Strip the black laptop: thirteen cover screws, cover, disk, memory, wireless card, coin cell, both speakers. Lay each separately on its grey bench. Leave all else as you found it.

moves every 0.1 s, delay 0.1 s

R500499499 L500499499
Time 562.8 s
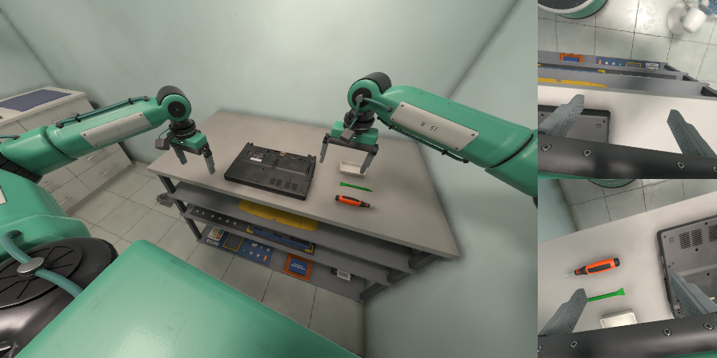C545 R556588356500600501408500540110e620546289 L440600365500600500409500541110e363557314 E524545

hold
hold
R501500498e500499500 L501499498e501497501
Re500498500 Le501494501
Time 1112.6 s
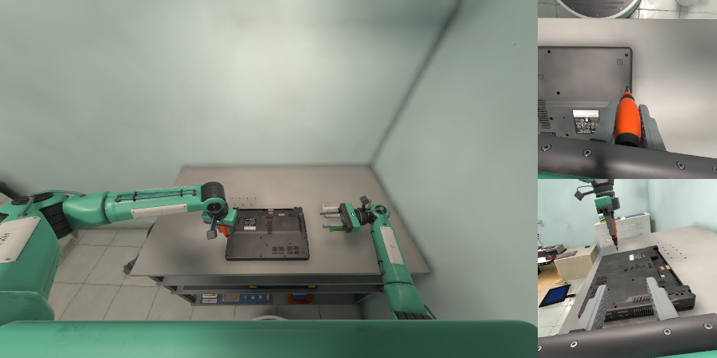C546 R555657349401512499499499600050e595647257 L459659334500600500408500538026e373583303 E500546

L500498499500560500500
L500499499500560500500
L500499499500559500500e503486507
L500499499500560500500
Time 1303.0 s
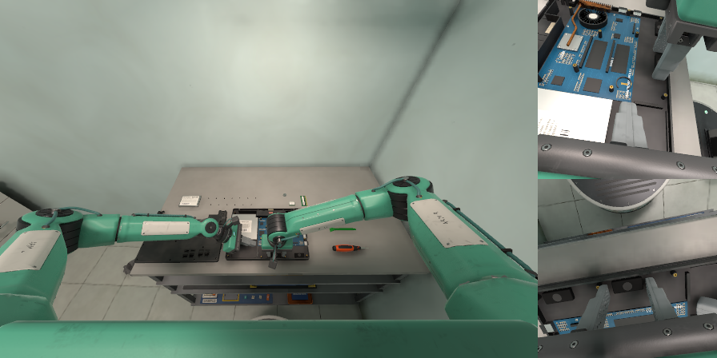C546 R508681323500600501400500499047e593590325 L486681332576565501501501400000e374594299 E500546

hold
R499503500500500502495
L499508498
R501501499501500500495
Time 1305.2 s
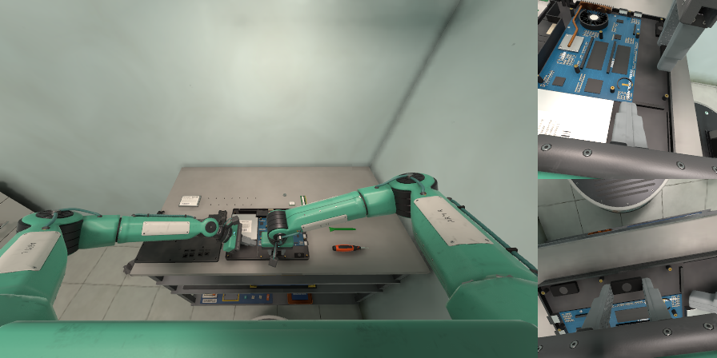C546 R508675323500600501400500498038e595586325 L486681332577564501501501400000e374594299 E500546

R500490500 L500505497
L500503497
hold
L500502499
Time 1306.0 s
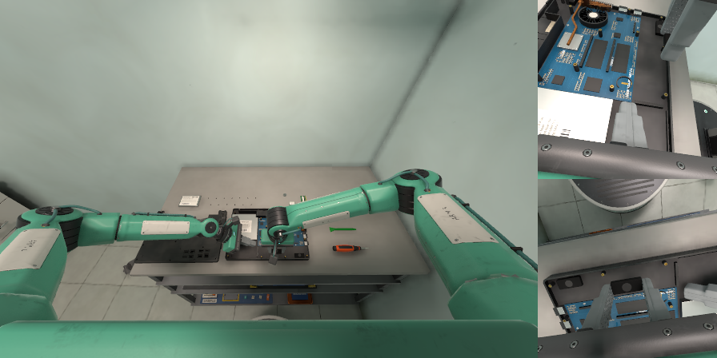C546 R508671323500600501400500498038e595585325 L486681331576565501501500400000e374592299 E500546

R496499532 L510479498e505481514
R494500544 L519472496e511473522
R493500551 L531475494e525470533
R493499554 L543483492e545467544
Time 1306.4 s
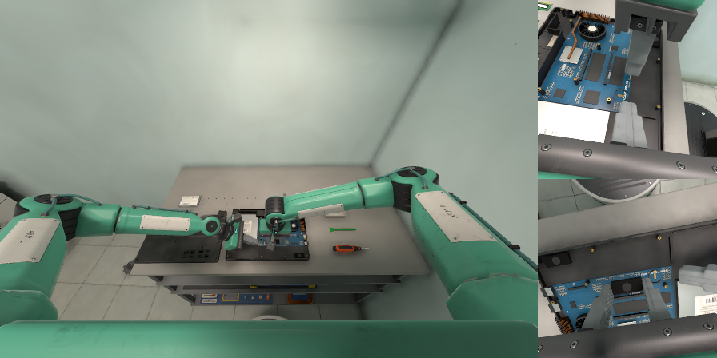C546 R505671338500600500400500498038e591583327 L492673330575566501501500400000e380581309 E500546

R493499555 L550495490e565465551
R493499555 L550505490e575472544
R493500555 L539507491e560484528
R491500553 L528507493e544493517
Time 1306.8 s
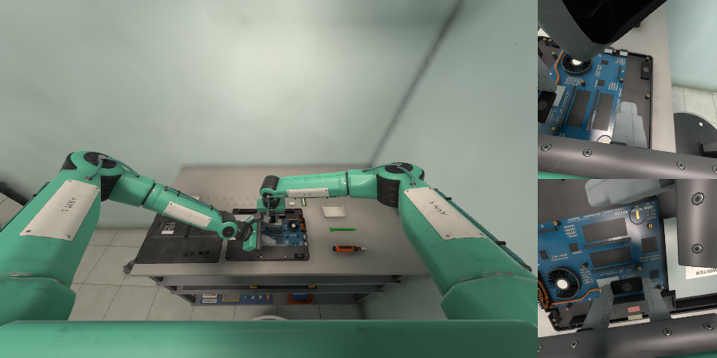C546 R501672362498600501400498497038e581583329 L510671327576565500500500400000e405569326 E500546

R490507549 L514502498e525494509
R493517544 Le506499502
R494523534
R496526522
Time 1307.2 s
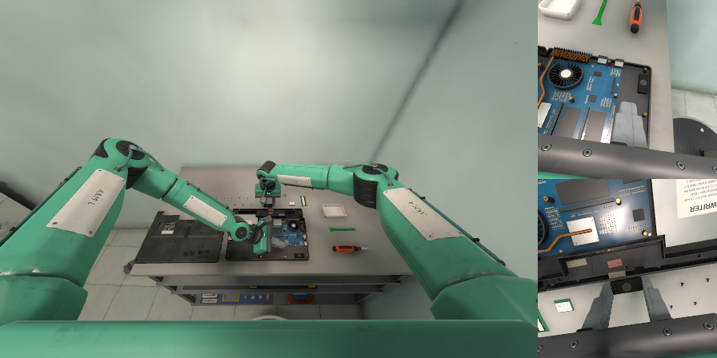C546 R498676383500600500400500499038e565587329 L515673326575566501501500400000e413566329 E500546

R499520511 L502499498
R501513504
R501507500
hold
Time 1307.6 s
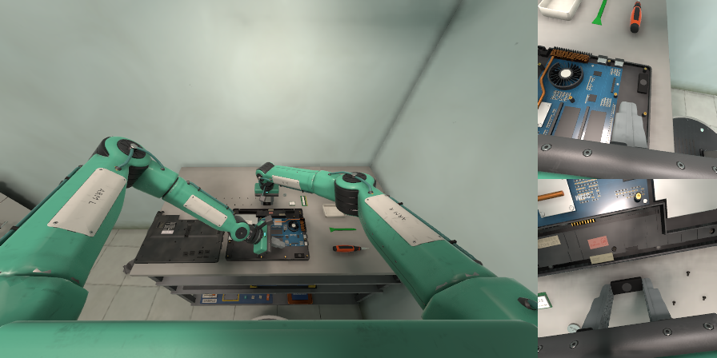C546 R498684388500600500400500499038e559592327 L516673326575566501501500400000e413566329 E500546

R500501498
R500500498500500500512
hold
hold
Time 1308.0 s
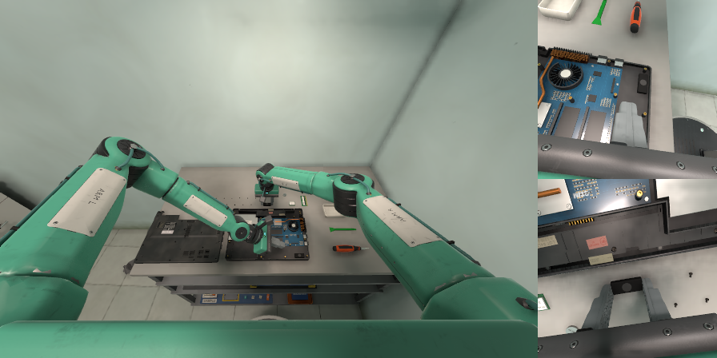C546 R497685388500600500400500498051e558592327 L516673326575566501501500400000e413566329 E500546

R501499499
hold
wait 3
R500496499
R501492498
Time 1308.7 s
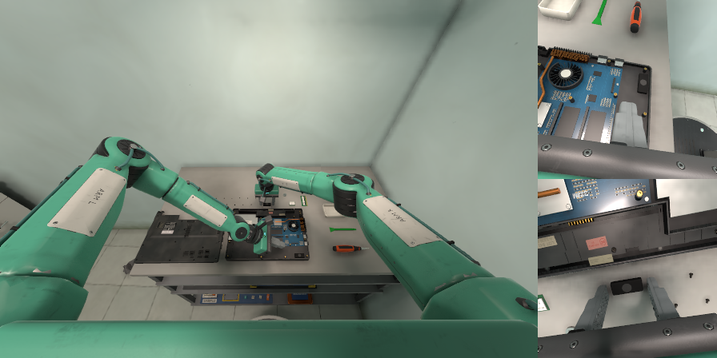C546 R497684388500600500400500499050e559592327 L516673326575566501501500400000e413566329 E500546

R503484494
R506478489
R511473480
R516473470500500500496
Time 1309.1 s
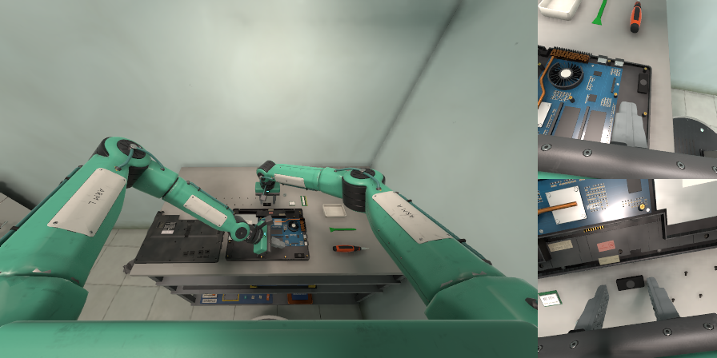C546 R500676383500600501400500498050e569586329 L516673326575566501501500400000e413566329 E500546

R521480461
R524488455
R526495451
R526500450
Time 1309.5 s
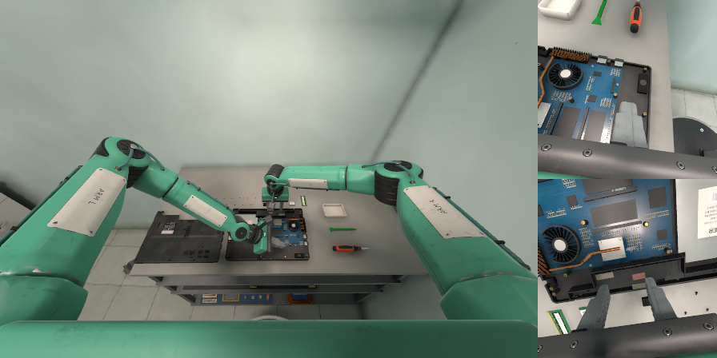C546 R509670366500600502400500498046e588581328 L516673326575566501501500400000e413566329 E500546

R526502450
R526502450
R526502449
R525501450
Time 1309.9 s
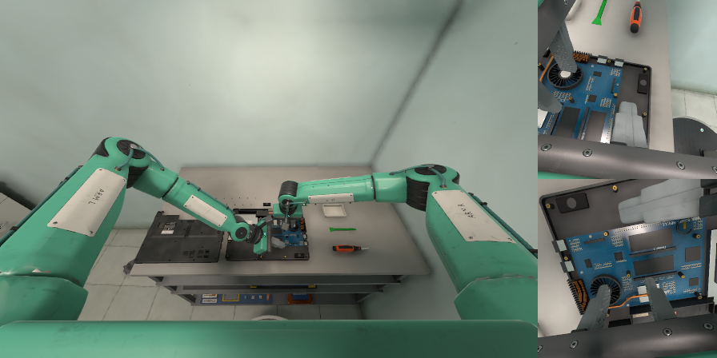C546 R521671345500600502400500498046e604580323 L516673326575566501501500400000e413566329 E500546

R525501452
R522502457
R516502467
R510500479
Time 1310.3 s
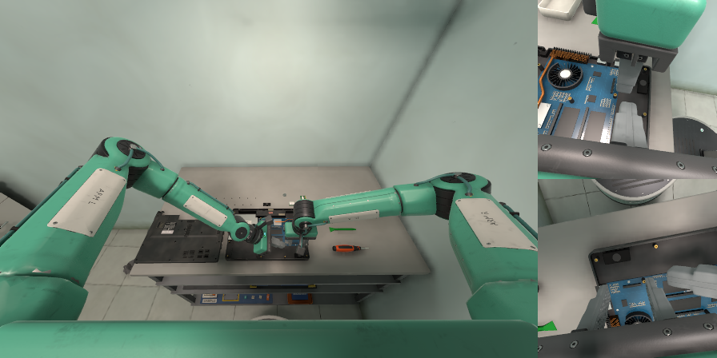C546 R530672327500600502400500499046e615581317 L515673326575566501501500400000e412566329 E500546

R504499491
hold
hold
hold
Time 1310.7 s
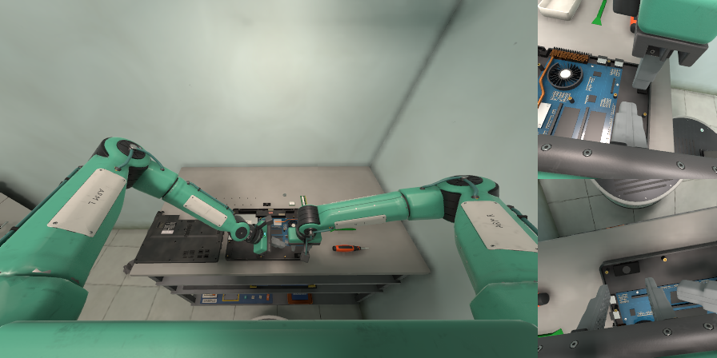C546 R531672325500600501400500498046e617581316 L515673326575566501501500400000e413566329 E500546

hold
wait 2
R499503499 L500502498
R499508499 L500506498
R500514499 L500512499
